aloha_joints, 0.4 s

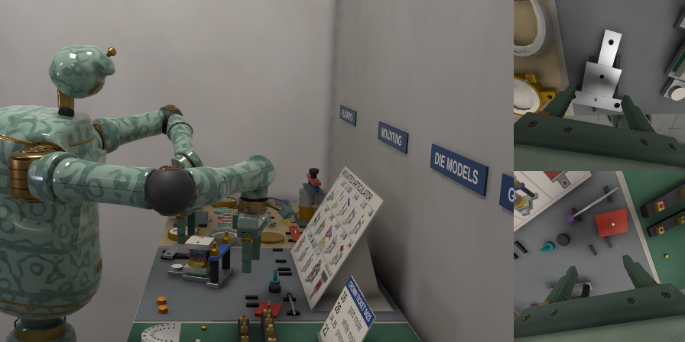R joints 99 31 -93 89 -122 106 42, 531 -143 954, -1 1 -100, -28 -96 -1, 80. L joints 113 49 -118 132 -119 84 42, 365 197 911, 0 -1 -100, -26 -97 1, 81. Torso joints 295. Base. Camera 441 -1476 1426, 7 98 -19, 100 -7 3
[1.980, 0.863, -2.068, 2.306, -2.069, 1.461, 0.736, 0.73, 1.734, 0.536, -1.617, 1.562, -2.134, 1.849, 0.726, 0.73, 0.295, 0.000, 0.000, 0.000]

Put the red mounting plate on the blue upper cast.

[1.981, 0.863, -2.069, 2.307, -2.069, 1.461, 0.735, 0.73, 1.678, 0.574, -1.643, 1.395, -2.135, 1.763, 0.586, 0.73, 0.295, 0.000, 0.000, 0.000]
